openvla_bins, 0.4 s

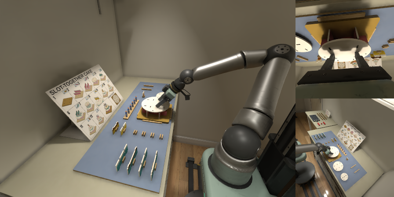R 69 22 818, -60 60 54, -26 49 -83, 64. Base. Camera 518, -3 -86 -50

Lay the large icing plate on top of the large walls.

128 129 129 128 128 128 132 128 128 128
